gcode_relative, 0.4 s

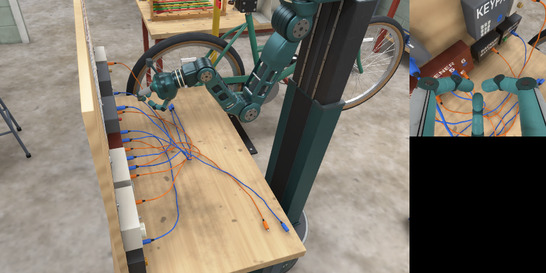R 558 -106 238, 49 -50 -71, -87 -29 -40, 16, tips 0 -16 136, 14 8 136, -14 8 137. Base. Camera 796 858 938, -33 -67 -66, -91 41 5

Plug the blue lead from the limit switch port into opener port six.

G91 G1 X-47.7 Y-61.7 Z-53.1 A-4.2 B14.2 C-2.3 S15.7
